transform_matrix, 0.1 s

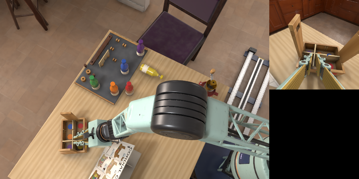R 915 388 76, 55 38 -74, 57 -82 0, 15. Base. Camera 585 357 1276, 17 -28 -94, -86 -51 0
matrix: 0.608 0.570 0.552 0.915 0.423 -0.821 0.383 0.388 0.672 0.000 -0.741 0.076; gripper: 0.015
base: 0.000 0.000 0.000

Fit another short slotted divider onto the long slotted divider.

matrix: 0.609 0.571 0.551 0.914 0.423 -0.821 0.383 0.387 0.671 0.000 -0.741 0.100
